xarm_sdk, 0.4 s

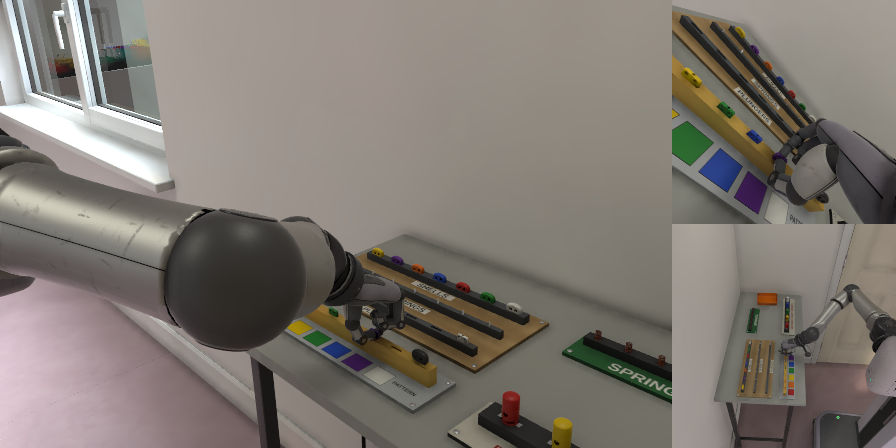R 470 -202 808, 10 0 -99, 99 -4 10, 0, tips 14 30 90, 16 46 92, 6 36 57, -8 35 51. Base. Camera 8 -771 1265, 54 75 -38, 80 -60 -5
arm.set_servo_cartesian([470.0, -202.1, 807.7, 174.2, 0.0, 87.9])
arm.set_gripper_position(0)
arm.move_thumb(14.2, 30.4, 89.9)
arm.move_index(15.7, 46.5, 91.8)
arm.move_middle(5.6, 36.4, 57.2)
arm.move_ring(-8.3, 34.9, 50.7)
base.move(0.0, 0.0, 0.0)

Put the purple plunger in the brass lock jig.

arm.set_servo_cartesian([469.7, -202.0, 808.6, 174.2, 0.0, 87.9])
arm.set_gripper_position(65)
arm.move_thumb(14.1, 24.1, 91.0)
arm.move_index(14.7, 49.5, 91.9)
arm.move_middle(5.5, 36.4, 57.6)
arm.move_ring(-8.3, 34.9, 50.6)
base.move(-0.1, -0.1, 0.0)
